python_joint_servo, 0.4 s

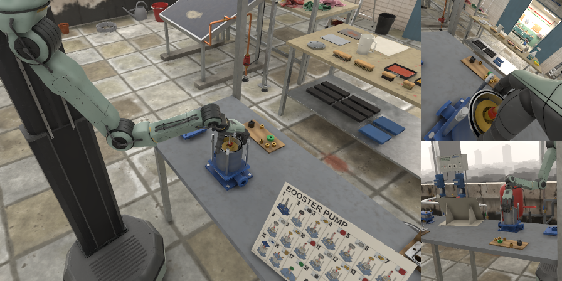R joints -51 21 88 24 -80 -35, 383 530 175, -4 2 -100, 2 100 2, 110, tips 19 -11 148, 27 117 150, 5 119 150, -16 112 146. Torso joints 822. Base. Camera 1076 -192 1049, -57 50 -65, 66 75 0
arm.servo_j([-0.885, 0.374, 1.542, 0.425, -1.394, -0.611])
arm.gripper.move(0.110)
arm.move_thumb(0.019, -0.011, 0.148)
arm.move_index(0.027, 0.117, 0.150)
arm.move_middle(0.005, 0.119, 0.150)
arm.move_ring(-0.016, 0.112, 0.146)
torso.move(0.822)
base.move(0.000, 0.000, 0.000)

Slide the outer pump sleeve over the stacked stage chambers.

arm.servo_j([-0.885, 0.374, 1.549, 0.424, -1.397, -0.609])
arm.gripper.move(0.113)
arm.move_thumb(0.019, -0.014, 0.147)
arm.move_index(0.027, 0.119, 0.150)
arm.move_middle(0.005, 0.121, 0.150)
arm.move_ring(-0.016, 0.113, 0.146)
